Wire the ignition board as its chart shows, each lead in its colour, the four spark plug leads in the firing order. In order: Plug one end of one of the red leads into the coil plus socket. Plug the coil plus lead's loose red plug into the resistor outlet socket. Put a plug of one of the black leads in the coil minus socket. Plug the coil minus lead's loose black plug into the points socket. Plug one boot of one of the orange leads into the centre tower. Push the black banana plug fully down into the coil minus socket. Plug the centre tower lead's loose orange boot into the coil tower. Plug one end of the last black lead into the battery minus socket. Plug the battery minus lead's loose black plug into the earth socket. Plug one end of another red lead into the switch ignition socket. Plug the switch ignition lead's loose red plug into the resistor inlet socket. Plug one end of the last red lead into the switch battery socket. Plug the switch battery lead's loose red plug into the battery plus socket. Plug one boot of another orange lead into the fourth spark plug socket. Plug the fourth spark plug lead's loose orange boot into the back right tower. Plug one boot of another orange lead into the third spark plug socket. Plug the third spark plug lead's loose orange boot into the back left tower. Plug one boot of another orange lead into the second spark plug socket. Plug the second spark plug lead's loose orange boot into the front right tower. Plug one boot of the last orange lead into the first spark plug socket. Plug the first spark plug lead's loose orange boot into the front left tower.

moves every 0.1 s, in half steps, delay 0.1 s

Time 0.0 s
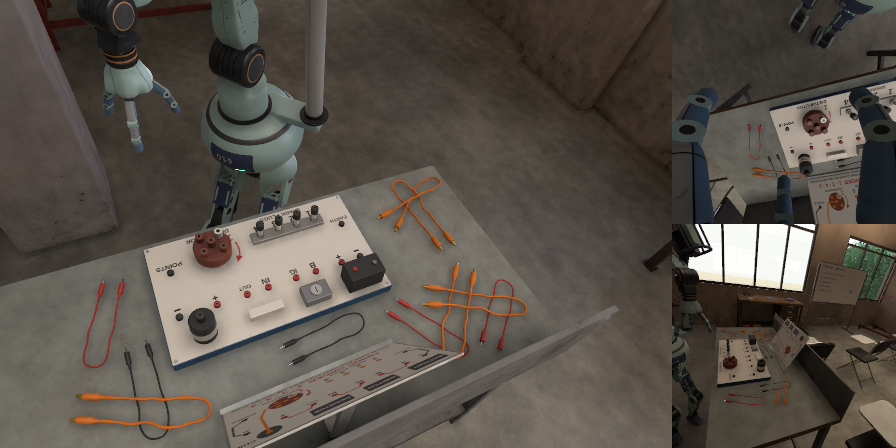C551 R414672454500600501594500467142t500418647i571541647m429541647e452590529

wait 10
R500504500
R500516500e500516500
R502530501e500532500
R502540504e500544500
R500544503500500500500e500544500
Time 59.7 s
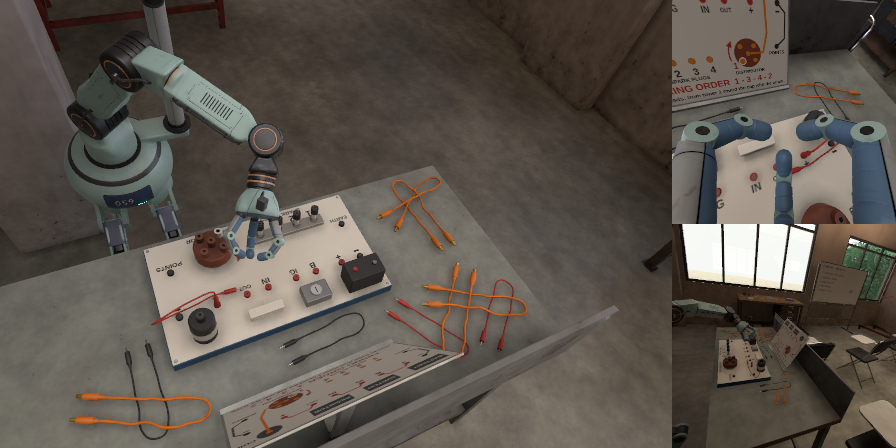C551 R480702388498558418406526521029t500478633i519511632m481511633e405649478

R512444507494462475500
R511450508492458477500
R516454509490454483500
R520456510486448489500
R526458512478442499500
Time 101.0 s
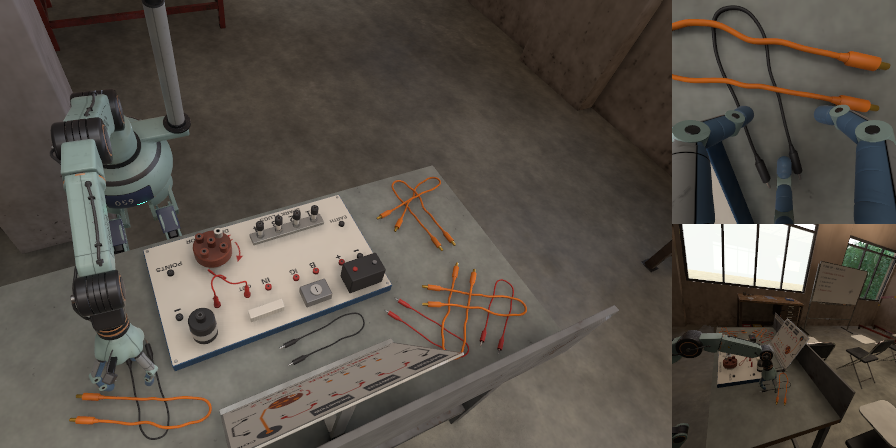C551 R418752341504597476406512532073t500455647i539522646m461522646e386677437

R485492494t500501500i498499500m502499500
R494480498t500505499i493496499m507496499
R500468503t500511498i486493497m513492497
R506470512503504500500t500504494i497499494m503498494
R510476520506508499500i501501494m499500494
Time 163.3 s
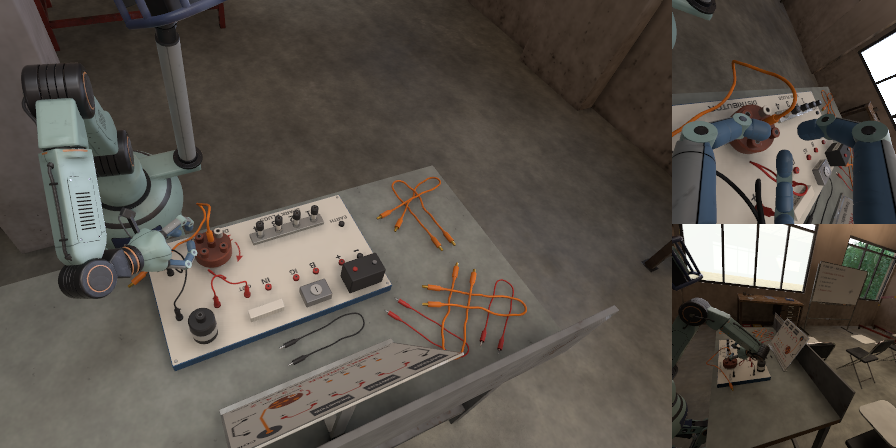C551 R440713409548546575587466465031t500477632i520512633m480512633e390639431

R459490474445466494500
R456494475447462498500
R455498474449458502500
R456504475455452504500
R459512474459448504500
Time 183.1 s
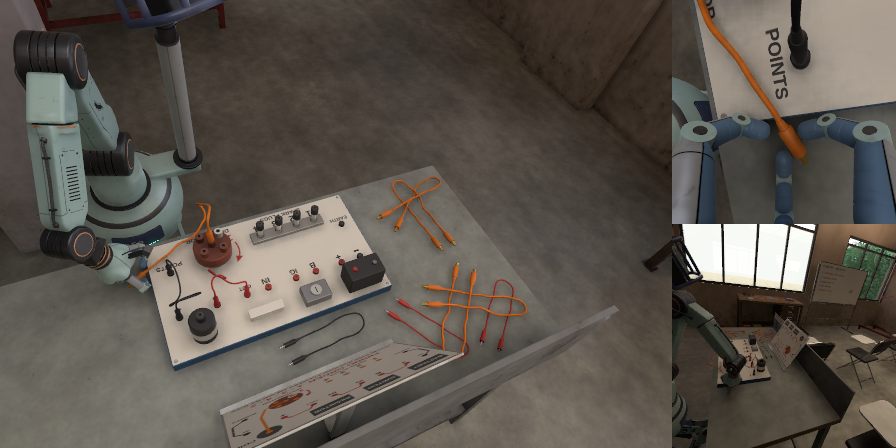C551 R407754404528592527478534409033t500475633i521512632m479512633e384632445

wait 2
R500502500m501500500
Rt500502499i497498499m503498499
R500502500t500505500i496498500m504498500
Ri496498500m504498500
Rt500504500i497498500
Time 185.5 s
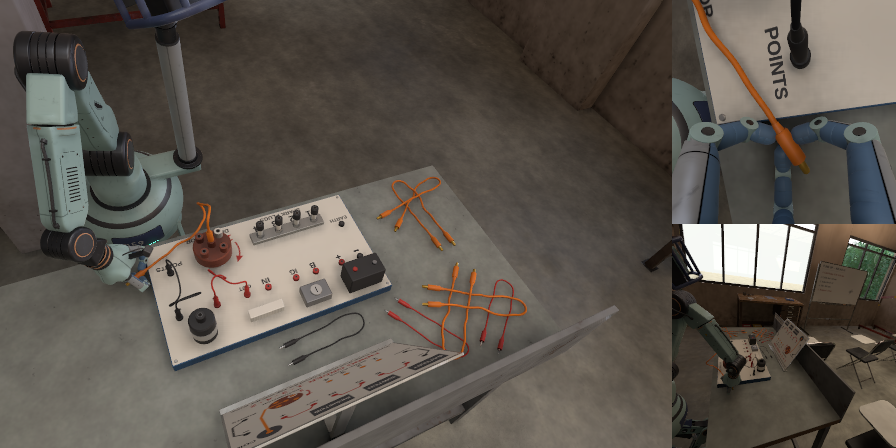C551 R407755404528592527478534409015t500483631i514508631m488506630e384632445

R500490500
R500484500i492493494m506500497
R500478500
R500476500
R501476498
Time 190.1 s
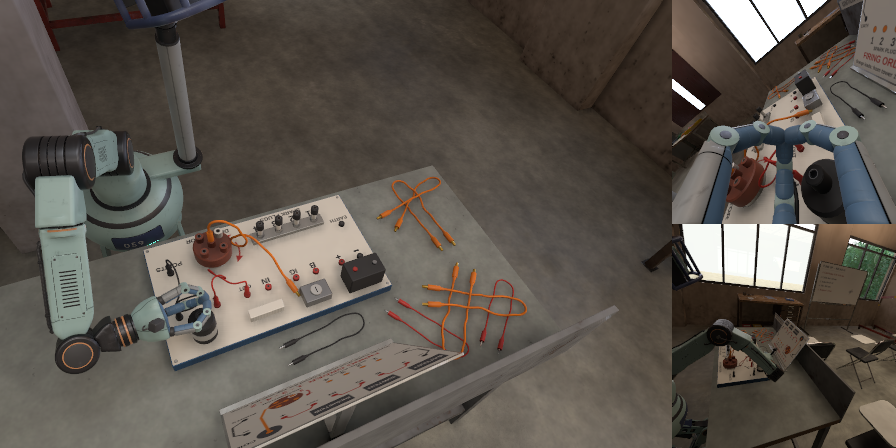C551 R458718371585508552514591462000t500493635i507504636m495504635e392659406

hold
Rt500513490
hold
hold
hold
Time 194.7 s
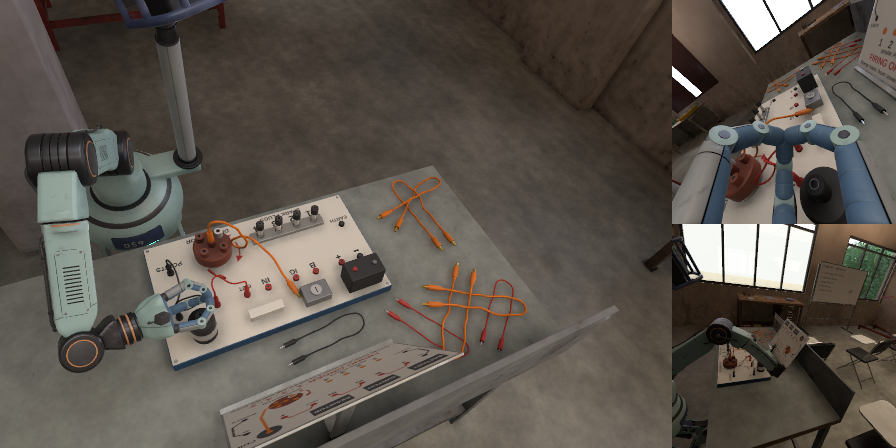C551 R460716372581515556516587453000t500492634i507504634m494504633e394658407

R546468522446462505500t500495500i505503500m494503500
R554476525445460504500t500488500i511507500m488507500
R560484530448458503500t500492500
R563492532449454502500
R565500534450454503500
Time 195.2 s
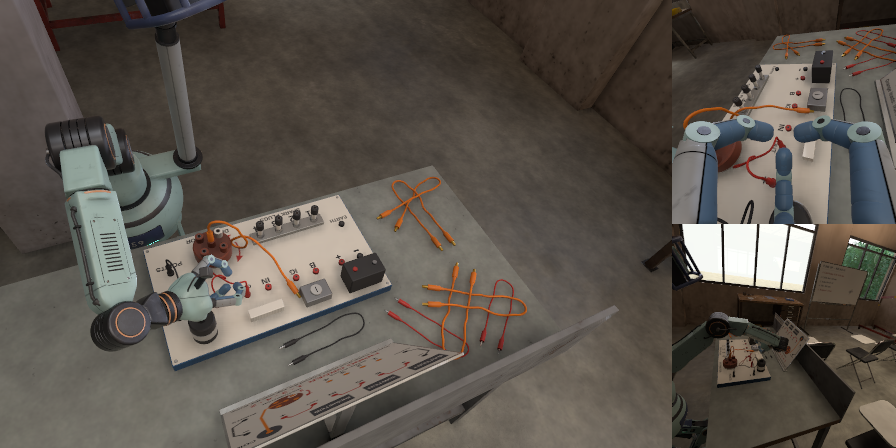C551 R473710379558548566536557426028t500478633i518511632m481511632e402655413

R565514534450452503500
R562530534452450504500
R557544530455450506500
R553556530458448509500
R553566530460446510500
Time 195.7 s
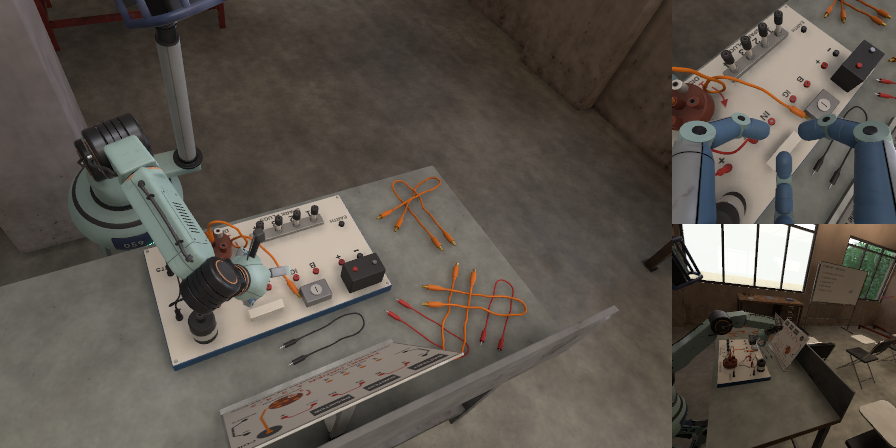C551 R488717388526578557570525433034t500475633i521512632m478512632e417658418

R551568528462448511500
R544560525467454510500
R536550522474460508500
R525536516481472506500
R516522509488482503500
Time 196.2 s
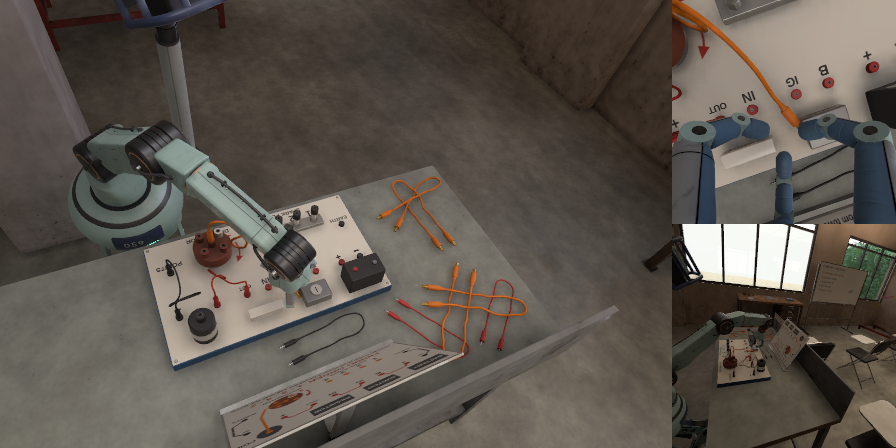C551 R500734395496594533593516466034t500475633i521512632m478513632e433666424

R506512505493490502500
R502504501
hold
hold
hold
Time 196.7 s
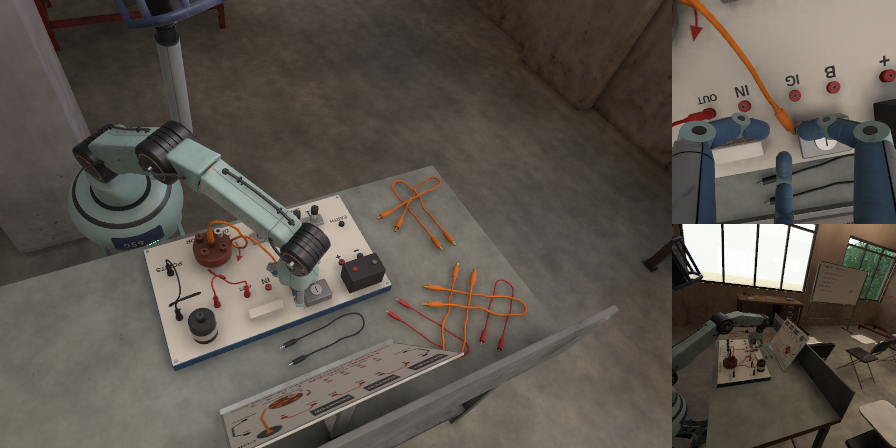C551 R502737396492596527595516473034t500475633i521512632m478513632e435668426

hold
hold
R501500498
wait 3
R495514504
R491532508
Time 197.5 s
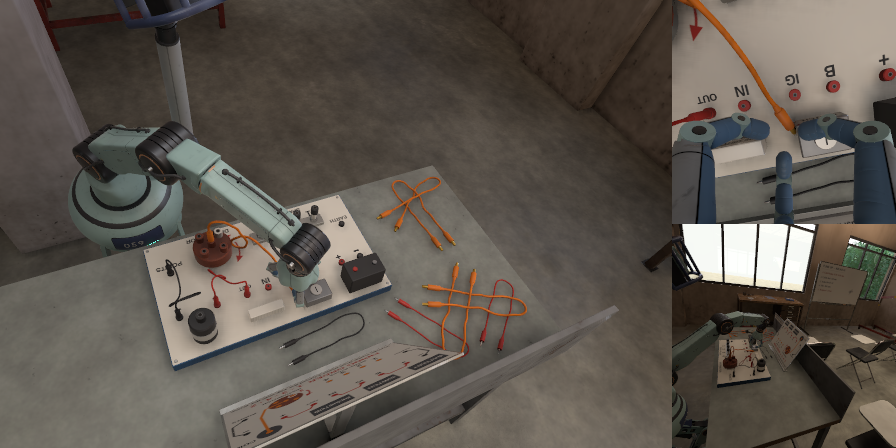C551 R502737395492596527595516473034t500475633i521512632m478512632e435668426

R490544510500500497500
R489550512498500496500
R491538508
R496520505
R499508502
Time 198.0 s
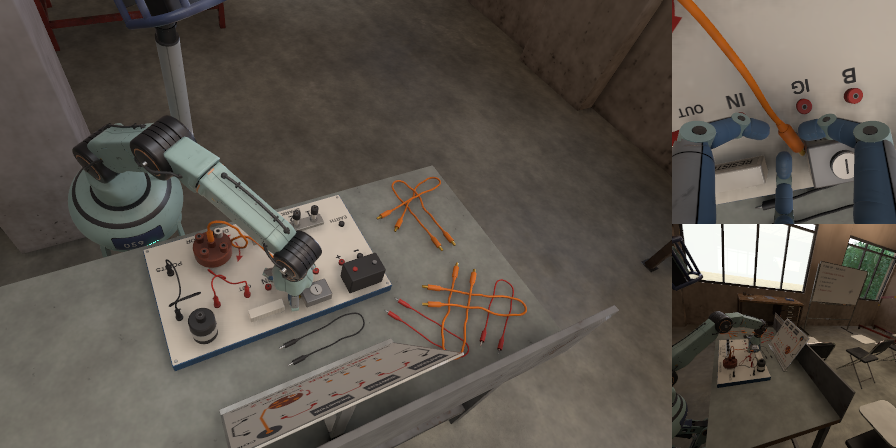C551 R500748398493596526595514473034t500475633i521512632m478513632e433665427

hold
hold
R500502500t500503500i497498500m503498500
Rt500504499i498498499m503498499
R500502500t500506500i497498500m504498500
Ri496498500m504498500
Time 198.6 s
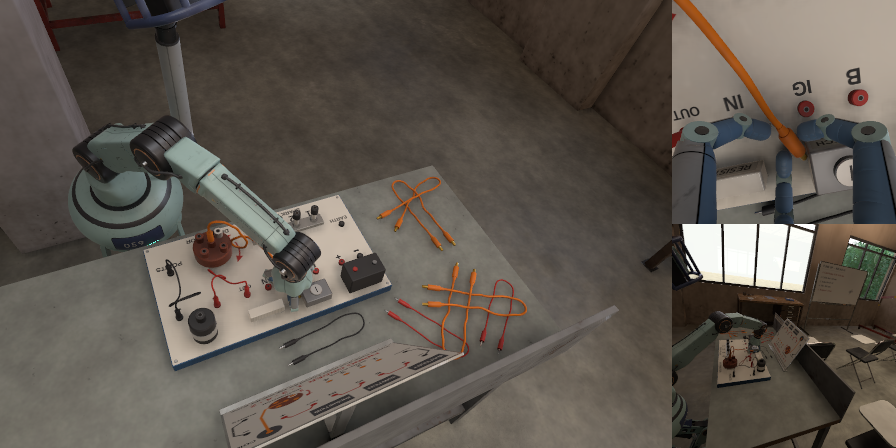C551 R500749398494596526595514473029t500478632i519511632m480511632e433665427

Rt500501499i497498499m503498499
Rt500501500i498499500m502499500
Rt500501499i497498499m503498499
Rt500504498i494497497m506496497
Rt500506496i491495494m509495494
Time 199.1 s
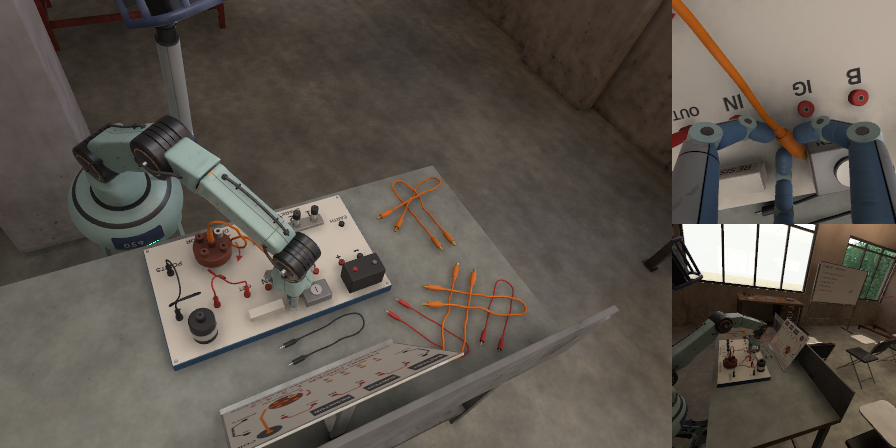C551 R499749398494596526595514473021t500482632i516509632m484509632e433665427

hold
Rt500505498i491495495m508498496
hold
Rm507500498
Ri492494495
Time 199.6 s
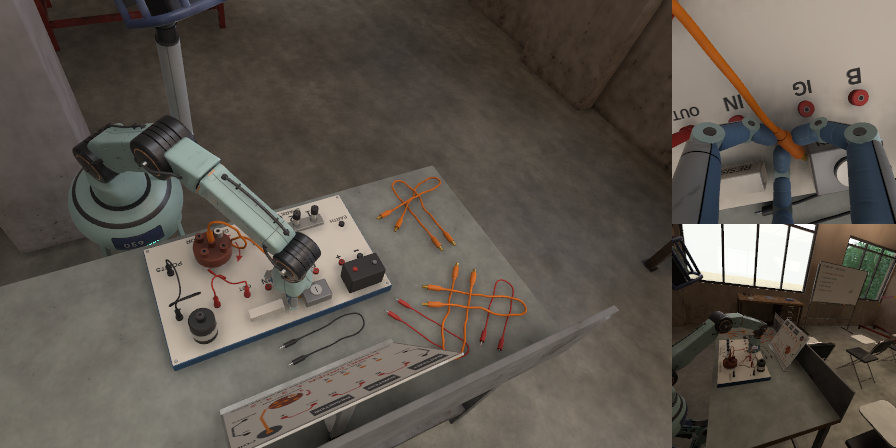C551 R499749398494596526595514473014t500485630i514509631m487505630e433665427

Rm507501497
Ri492493495
Ri492493494
hold
Rm507502497
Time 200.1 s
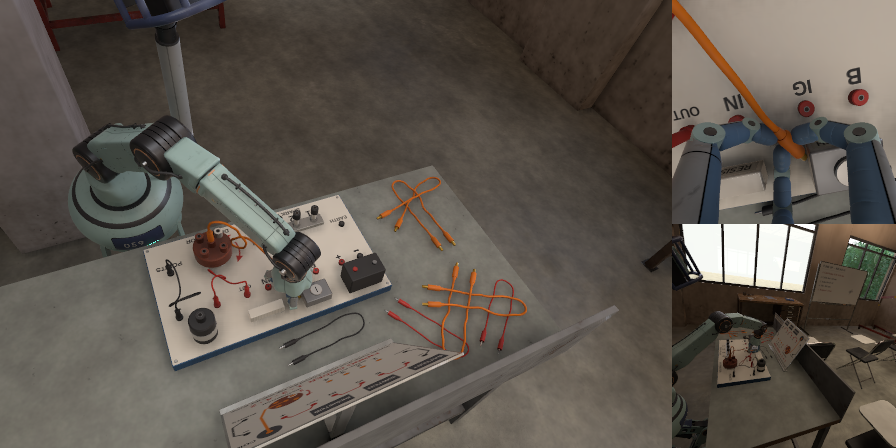C551 R499749398494596526595514473014t500485631i514509631m487505630e433665427

hold
Ri492493494
R500496500
R500490500m508503497
R502482501
R502478501i492492494
R500476500
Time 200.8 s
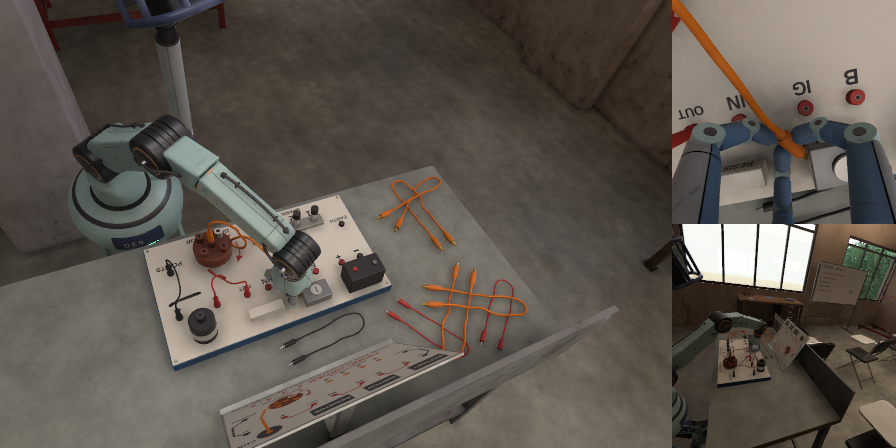C551 R499747398493596526595514473014t500485631i514509631m487505631e433665427

R500476500
R502478501
R502484501m508503497
R500490500t500506497i489495494m507497495
R500494497
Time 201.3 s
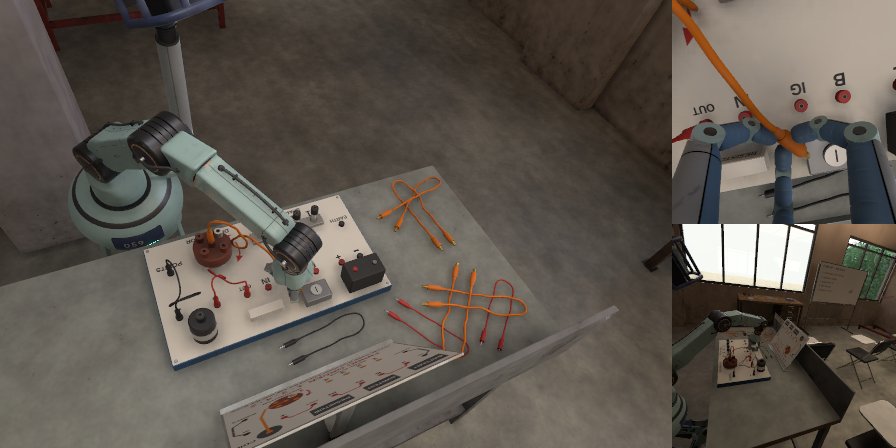C551 R500741398494596526595514473014t500485631i515508631m488506631e432663428

hold
R500500500
hold
hold
R495490496503506500500t500506497i489492493m509498495
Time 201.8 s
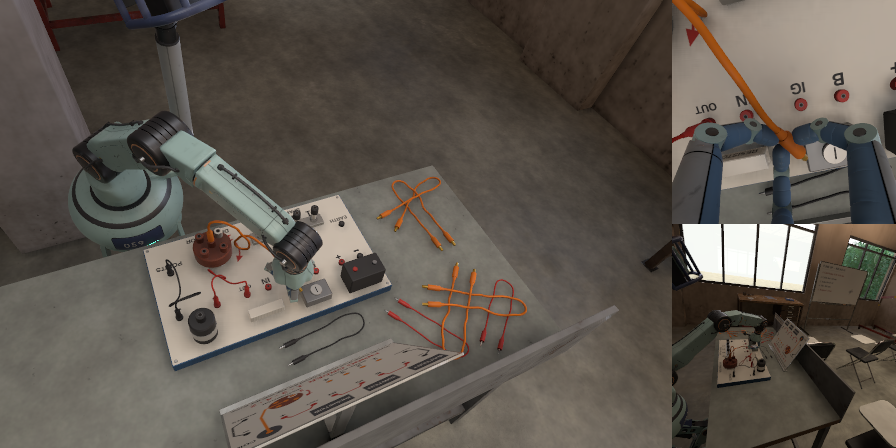C551 R500740398494596526595514473013t500487630i514510631m488503630e432663428

R489476492507514498500t500510494i483489488m514495490
R480460487512526494500i483488487m514495490
R470444483519536492500m514497491
R464424475523544490500i484486486m512500493
R457412470527552488500t500509494i485485486m512502493
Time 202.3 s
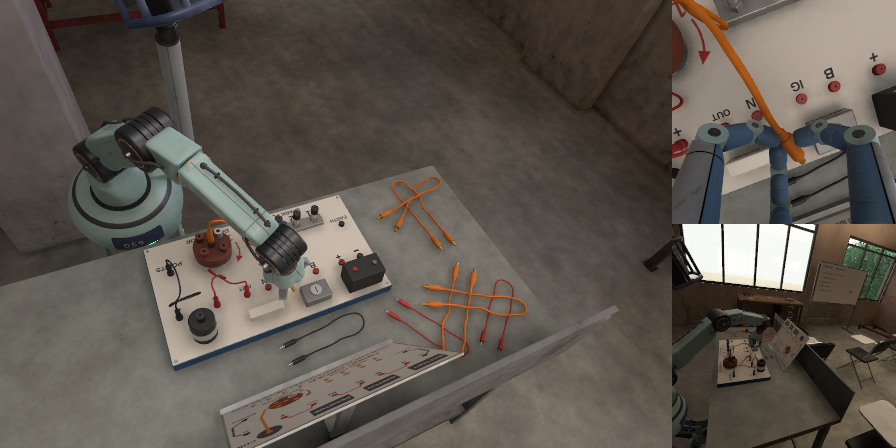C551 R496732396503594535589513457009t500489630i512511631m491499628e426659426

R453408470532554487500
R451408468535554486500
R447420468537552488500
R444434465538552489500i485484486m513503494
R437454460540550493500
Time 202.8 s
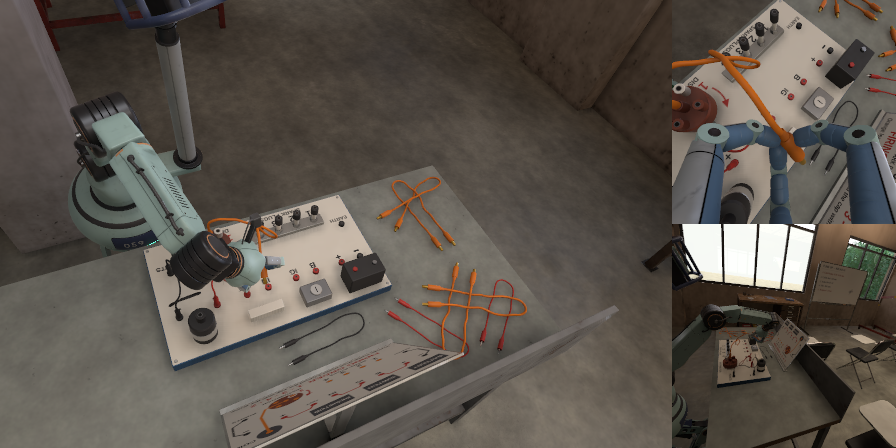C551 R484707388536578551560523423009t500489630i512511631m491499628e409649424

R432474457544548495500
R432496457547546498500
R434516461550544497500i485483486m513504494
R440532463550540497500
R447542468551536498500
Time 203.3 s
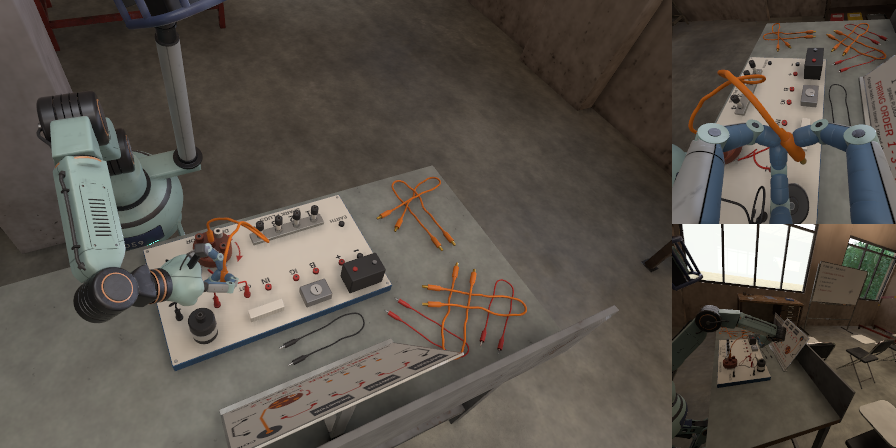C551 R467701377564553556524556420009t500489630i513511631m491499628e396647420

R455550474550532497500
R466554479542526497500t500509493i485483485m513505493
R474546485532520497500
R483538490524514498500
R491526496513506500500i485483485m513506494
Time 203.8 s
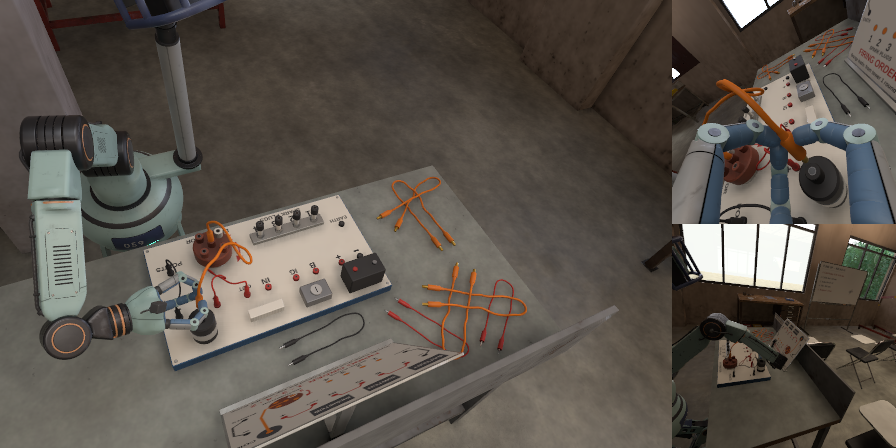C551 R456713370581527552506584446009t500489630i514510632m491499628e391653411

R497516498504502501500
hold
hold
hold
hold
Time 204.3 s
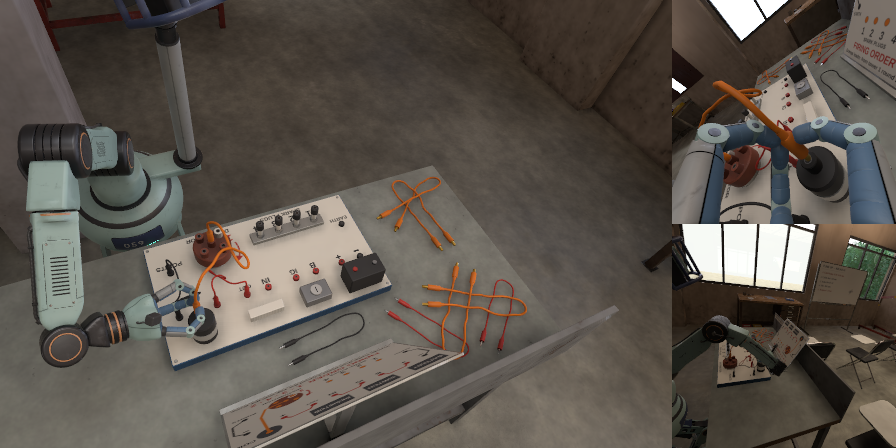C551 R455717369583524551504587451009t500489630i515510632m491500629e391655409

R500500500502500501500
R502502501504500501500t500508494i483484484m512506495
R502504501504500501500
R502504501
R502506504502500501500t500510494i479488486m513496490
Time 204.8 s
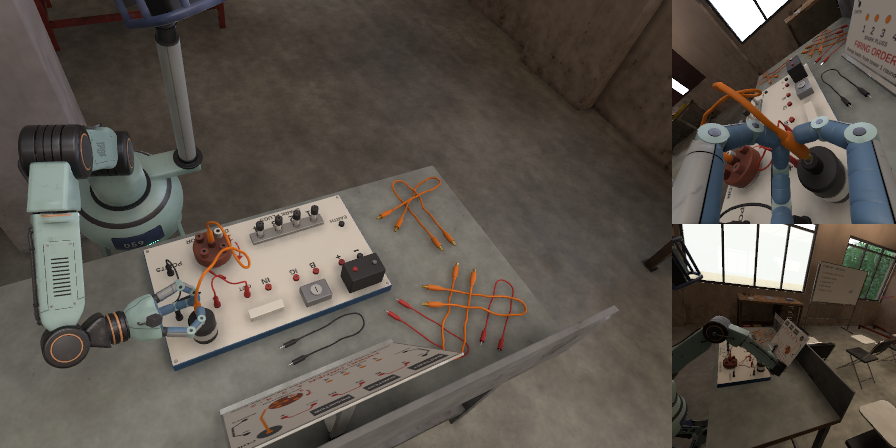C551 R455717369582524551504588453009t500489630i515509632m492501629e391656409

R502508504
R502508504
R502506501
R500506500
hold
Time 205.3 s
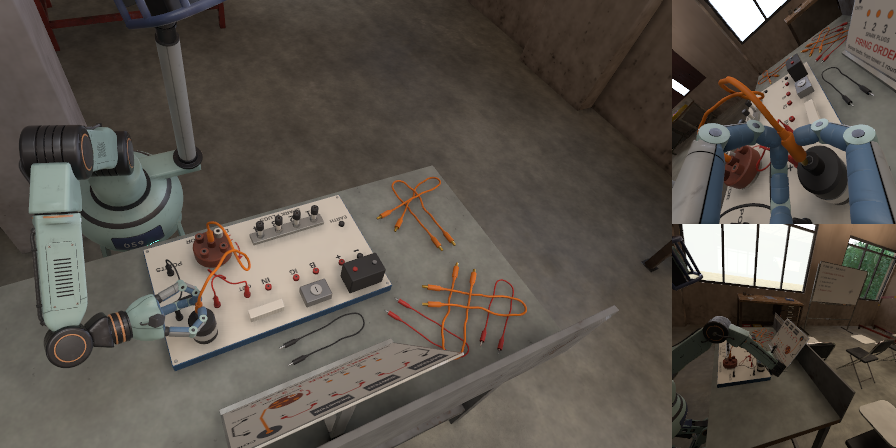C551 R456718370582524551504588453008t500489630i513511633m492499628e391656408

hold
R500500500
R498494499
R498488496
R496486495t500511493i482484484m514498490
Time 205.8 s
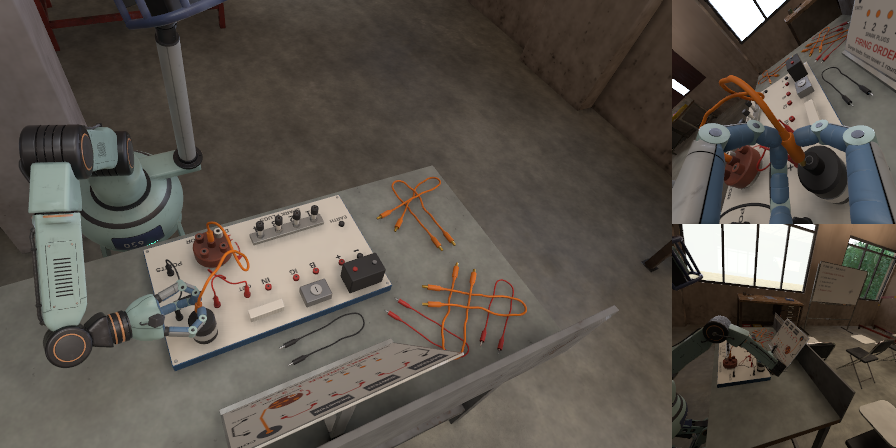C551 R455718370582524551503588453008t500490630i512512633m491499629e391656409

R498492496
hold
hold
hold
R502498501492500494500
R503498502481500488500
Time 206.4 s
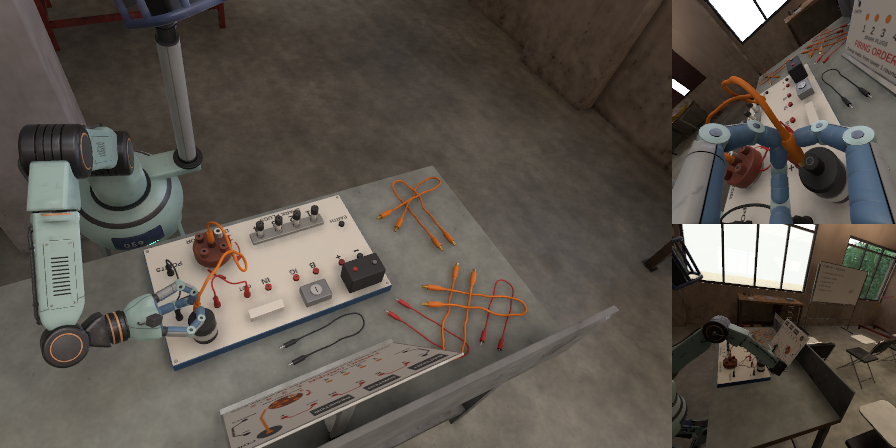C551 R455716369582524551503588453008t500490630i512512633m491499629e391655409

R503498502478500486500
R503496502480500487500
R502498501488500493500
R500500500497500498500
hold
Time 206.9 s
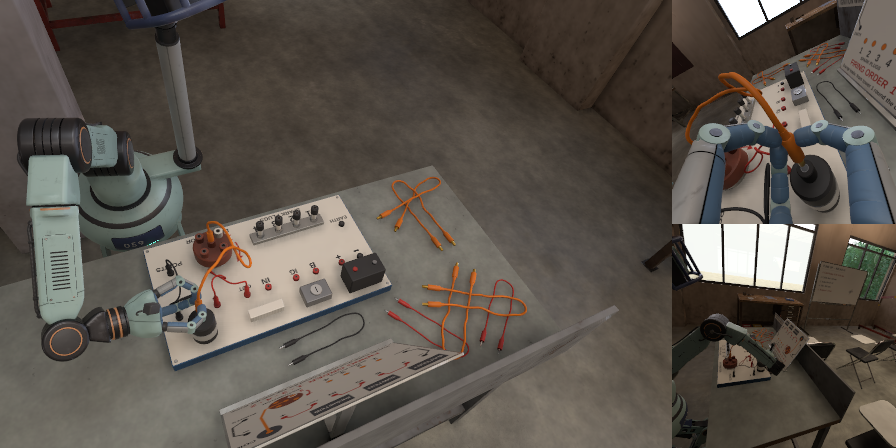C551 R456715369585524547512579440008t500490630i512512633m491499629e391653411

hold
hold
R498504499
R498508499
R500508500
R502508501499500502500
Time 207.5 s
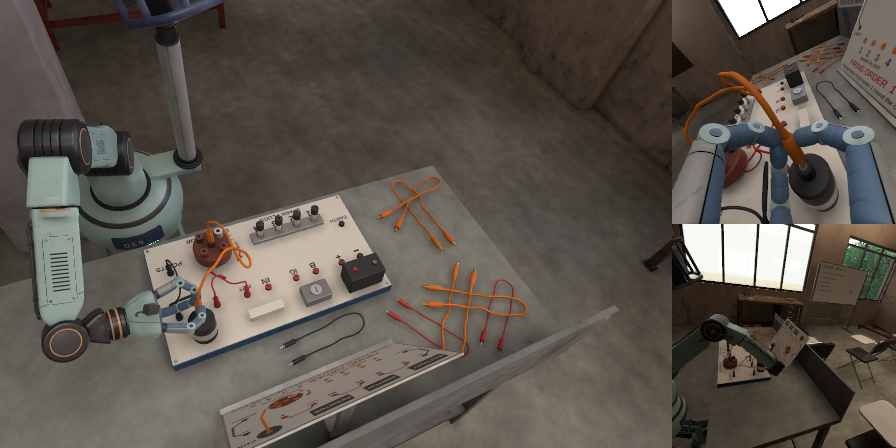C551 R456716369585523548512579440008t500490630i512512633m491499629e391654410

R503508502
R502508504
R500508503
hold
hold
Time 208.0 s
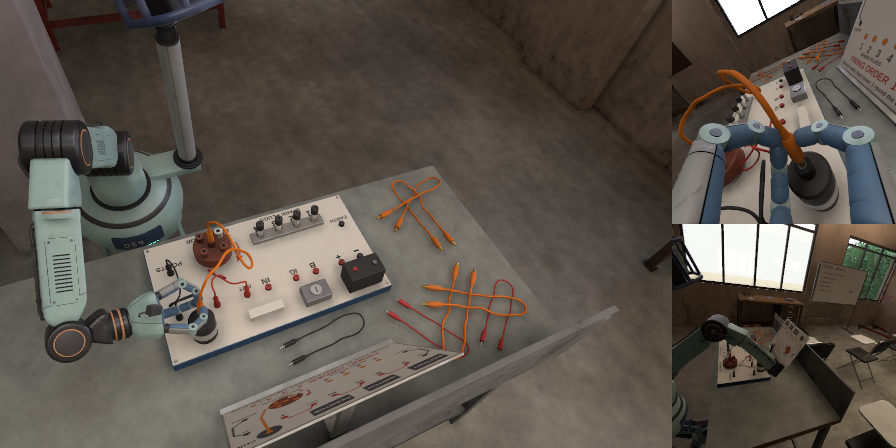C551 R456719370585524547512579439008t500490630i512512633m491499629e391654410

hold
R495502496t500509495i484485487m512499493
R492502494t500507496i486486489m510500494
Rt500506497i487487490m509501495
Ri488487490m509501496
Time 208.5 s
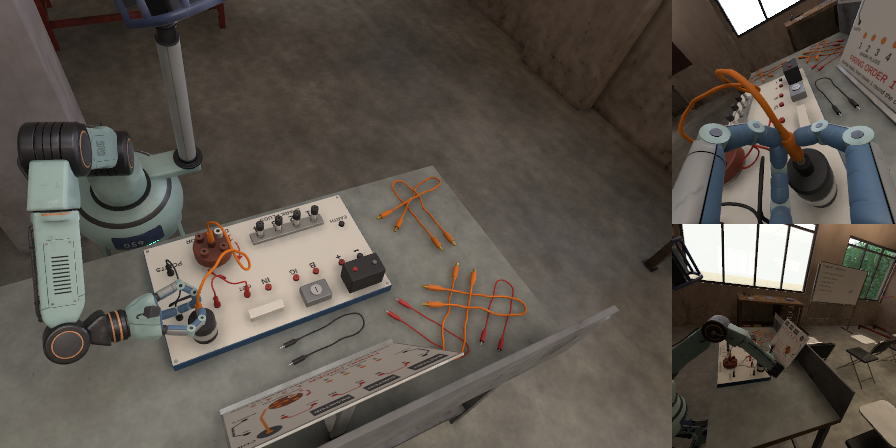C551 R455719369585524547512579439008t500490630i512512633m491499629e391655410

R498500499t500505497i488488490m508502496
Ri489488491
Rt500507496i486487489m510501494
R498502499t500514490i478482478m518496485
Rt500519485i473479469m524493477
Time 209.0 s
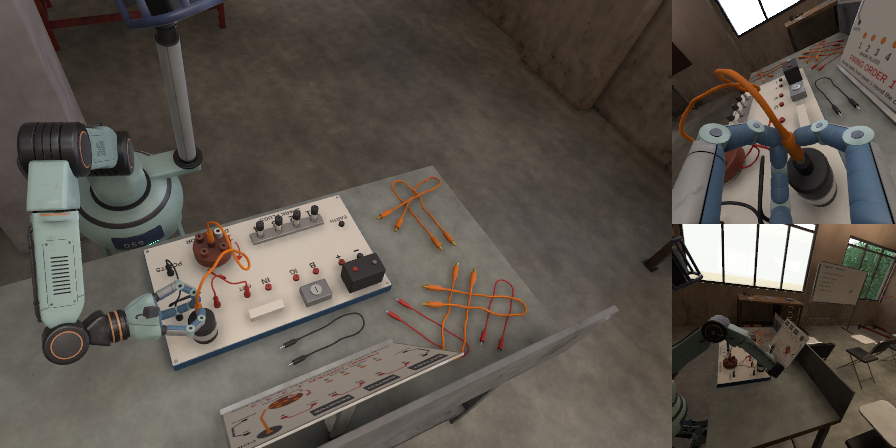C551 R455719369585524547512579439009t500490631i512512634m491499629e391655409

R498504499i473479468m524493476
R498506499t500519485i472478468m524492476
R497510500t500518486
R497510500
R497510500
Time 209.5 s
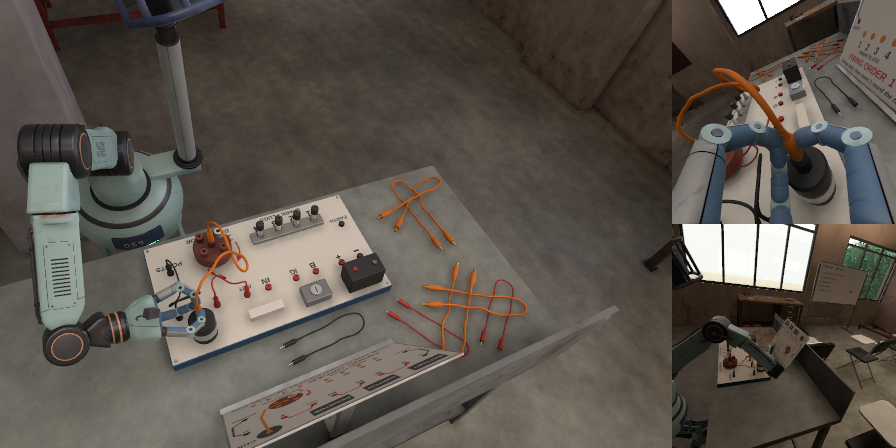C551 R455720369585524547512578439007t500491630i511513633m492499629e391655409

R498512499
R500514500
R500516500
R497516500
R497516500
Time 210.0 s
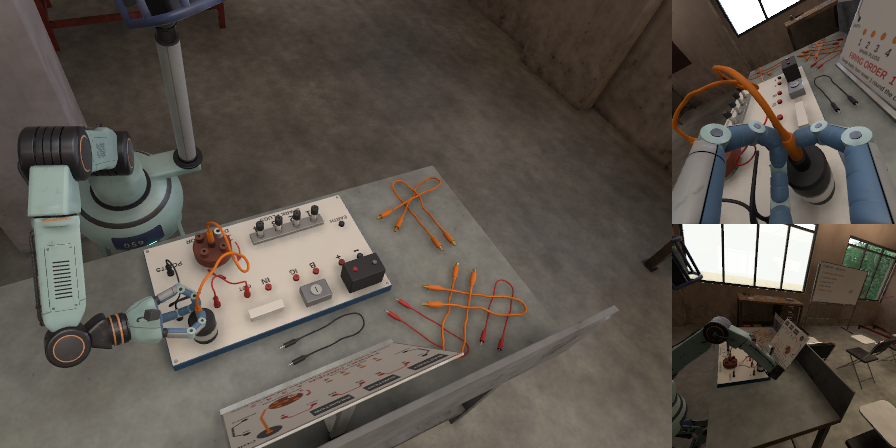C551 R455722369585524547512578439007t500490630i511512633m492498629e391656408

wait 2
R498512499t500519486i473480471m523494478
R498510499t500514491i479484481m516494485
R498506499t500505497i492494495m507498496
R500502500t500499500i500500501m499500500
R500500500t500497500i502501500m498502500
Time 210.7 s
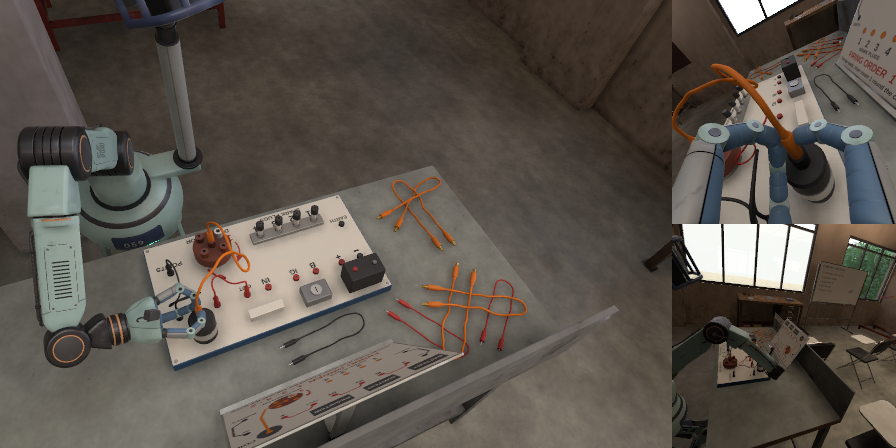C551 R455722369585524547512578439009t500488631i512511634m492497630e391656408

R500496500t500500499i499500499m500501500
R500496500t500499499i501500499m499502500
R498496499t500495500i504502498m494506500
R491494496t500493501i508501498m488511501
R482492491t500495502i505500499m490512502
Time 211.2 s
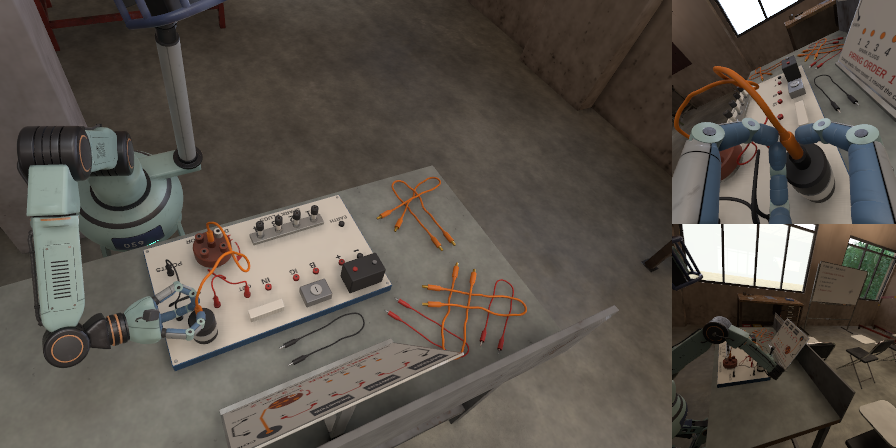C551 R454721369585524547512579439018t500484630i516513633m487501630e391656408

R472486484t500495502i503499500
R464478478m499504502
R455468474
R450464470498500503500i500499500m501501501
R452462464493496512500t500499500
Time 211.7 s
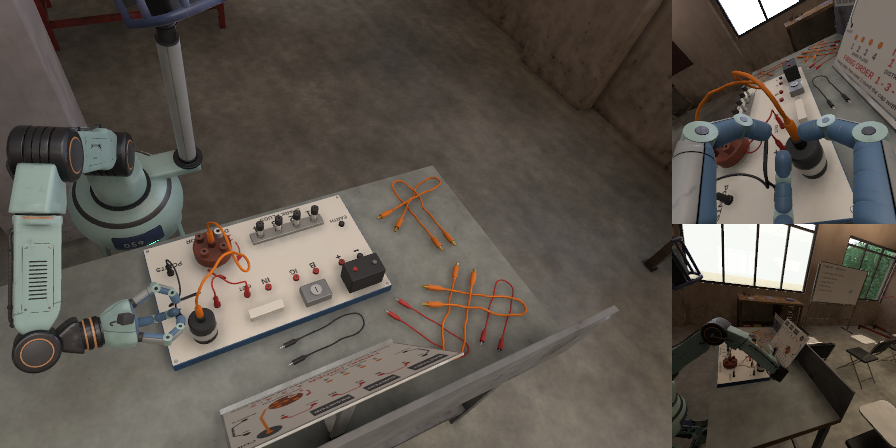C551 R445715363585525547511578439030t500477633i520512633m480511633e387656407

R457462460487494520500
R468470456480494533500
R478476453476494545500
R483478450472496554500
R487480448468500559500
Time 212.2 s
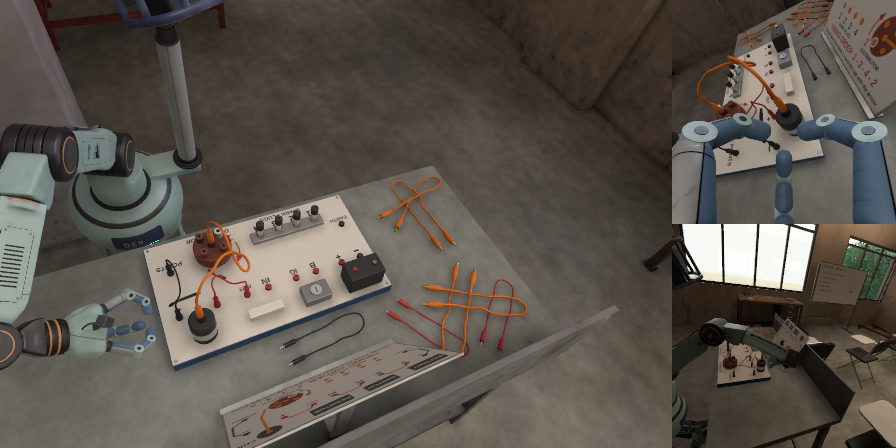C551 R435708351570556545493568427031t500477633i520512633m480512633e384655407

R488482443467506560500
R488482443467510558500t500501500
R486484442465516556500
R486484442466520555500
R488486449470518547500
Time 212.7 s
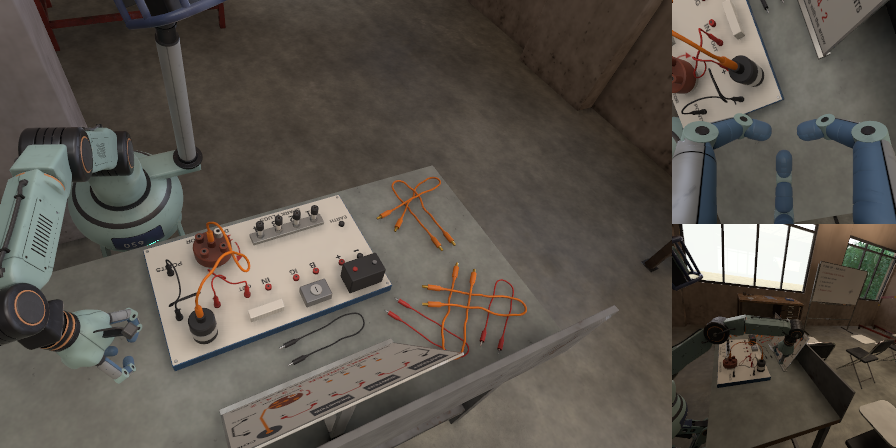C551 R429704334529594516457528414030t500477632i520512633m480512633e391656408

R492490457473516540500
R493494470480514527500
R496496482487508518500
R497498490494504508500
hold
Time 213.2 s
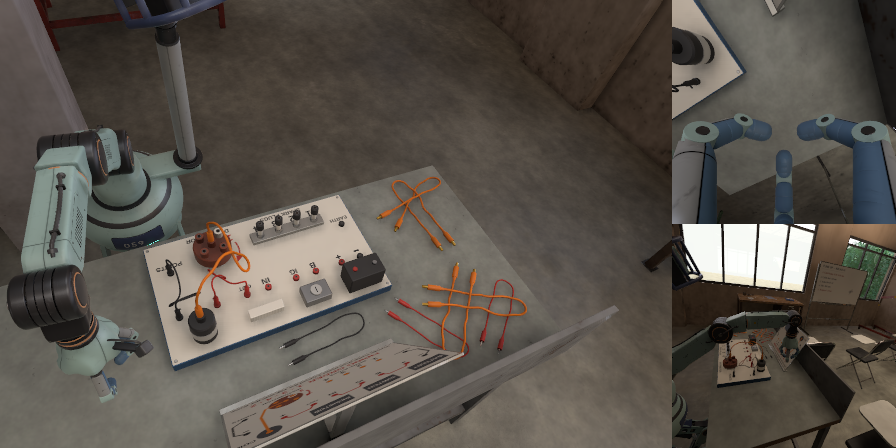C551 R426701325503600496443498418030t500478632i520512633m480512633e398659407

hold
hold
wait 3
B500503500
B500506500
B499509500
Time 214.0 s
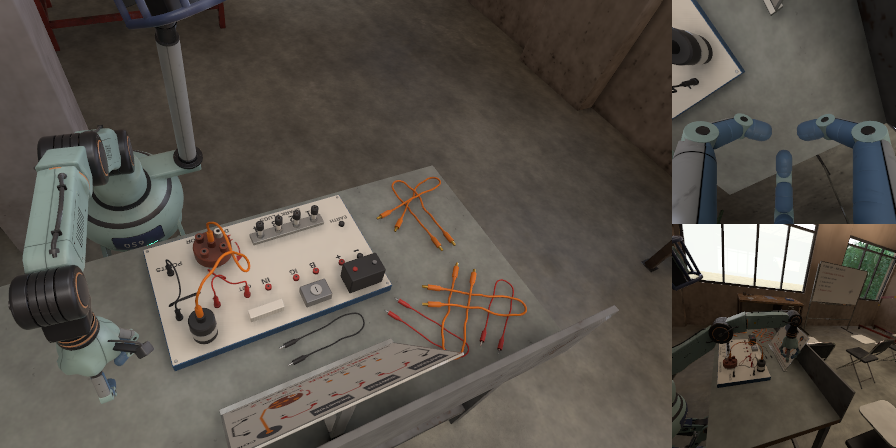C551 R427702325503600496443498418030t500478632i520512633m480512633e398659408

B499511500
R500500500 B499514500
B498517500
R503502500499500502500 B498519500
B498521500
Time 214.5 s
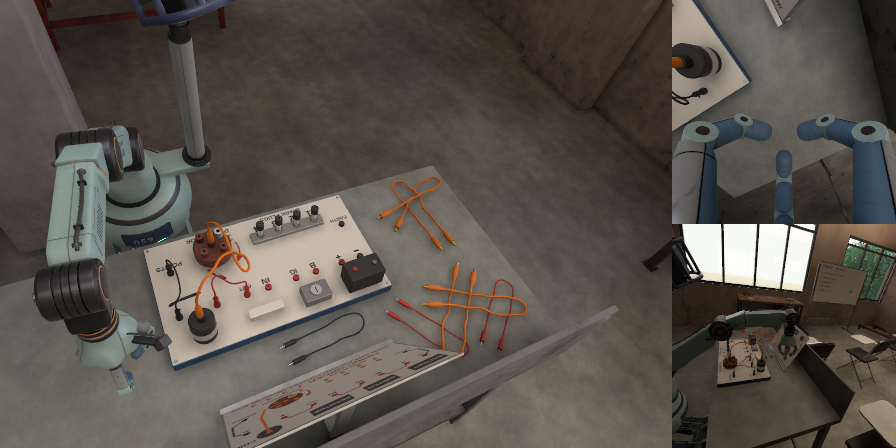C551 R433702329502600496443498418030t500478632i520512633m480512633e404659411

B498524500
B498527500
B498528500
B497530500
B497532500
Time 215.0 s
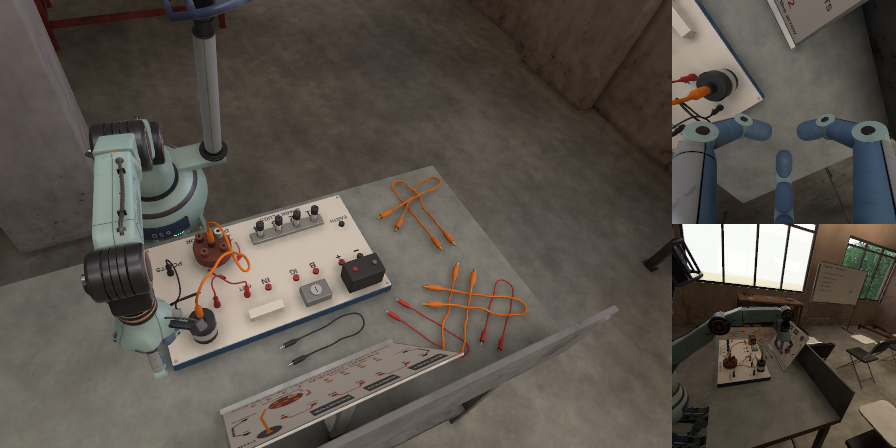C551 R446702336502600495443497418030t500478632i520512633m480512633e416659418

B497534500
B497535500
B497536500
B497537500
B497538500
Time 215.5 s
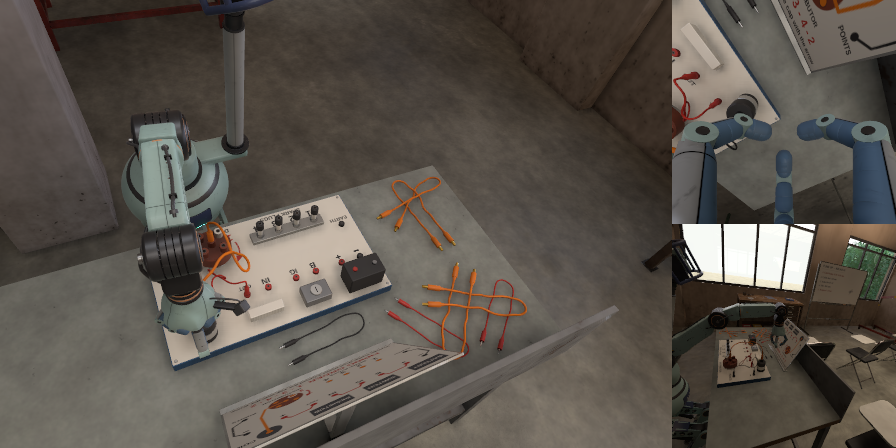C551 R462702346502600495443497418030t500478632i520512633m480512633e432659428

B497538500
B496539500
B496540500
B497540500
B497539500
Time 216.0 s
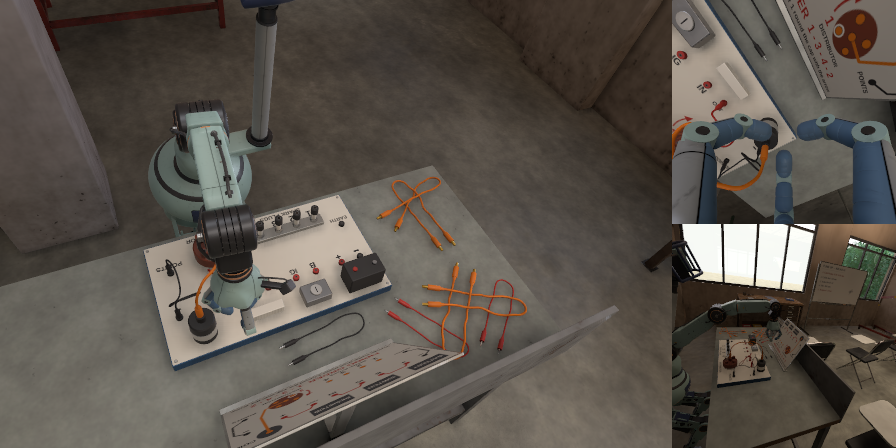C551 R481702357502600495443497418030t500478632i520512633m480512633e451659438

B497538500
B496537500
B496536500
B497536501
B498535501
